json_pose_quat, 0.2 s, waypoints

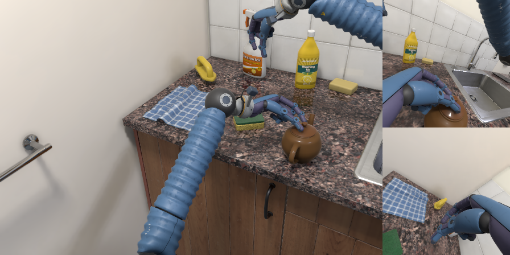R 932 23 259, 16 6 -98, 91 37 17, 14, tips 17 20 145, 15 65 142, 6 34 81, -9 31 70. L 714 -18 114, -58 -67 -46, -73 68 -6, 9, tips 17 -26 145, 15 -64 142, 6 -35 74, -9 -34 60. Camera -54 410 702, 81 -13 -57, -20 -98 -7
{"right": {"position": [0.932, 0.023, 0.259], "rotation": [0.049, 0.556, 0.826, 0.072], "gripper": 0.014, "thumb": [0.017, 0.020, 0.145], "index": [0.015, 0.065, 0.142], "middle": [0.006, 0.034, 0.081], "ring": [-0.009, 0.031, 0.070]}, "left": {"position": [0.714, -0.018, 0.114], "rotation": [0.466, 0.326, -0.788, 0.233], "gripper": 0.009, "thumb": [0.017, -0.026, 0.145], "index": [0.015, -0.064, 0.142], "middle": [0.006, -0.035, 0.074], "ring": [-0.009, -0.034, 0.060]}}

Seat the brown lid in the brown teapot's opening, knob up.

{"right": {"position": [0.931, 0.023, 0.259], "rotation": [0.050, 0.557, 0.826, 0.072], "gripper": 0.015, "thumb": [0.015, 0.017, 0.144], "index": [0.015, 0.066, 0.142], "middle": [0.006, 0.035, 0.082], "ring": [-0.009, 0.032, 0.069]}, "left": {"rotation": [0.466, 0.329, -0.789, 0.228], "gripper": 0.018, "thumb": [0.015, -0.018, 0.144], "index": [0.015, -0.067, 0.142], "middle": [0.007, -0.036, 0.077], "ring": [-0.009, -0.033, 0.067]}}
